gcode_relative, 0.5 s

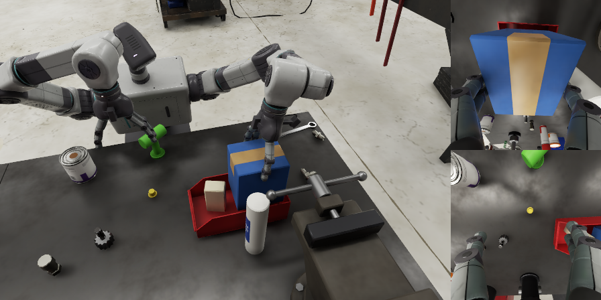R 551 -33 1151, 0 0 -100, 0 100 0, 126, tips 0 -75 146, 12 74 147, -12 74 147. L 679 306 1123, 0 -21 -98, 100 0 0, 113, tips 0 65 147, 12 -65 147, -12 -65 147. Camera 1171 127 1674, -69 13 -71, 22 97 -3

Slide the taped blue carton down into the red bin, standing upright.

T1 G91 G1 X0.3 Y0.3 Z-0.1
T2 G91 G1 X-0.1 Y0.1 Z-47.9 A0.0 B0.0 C-0.4 S98.1
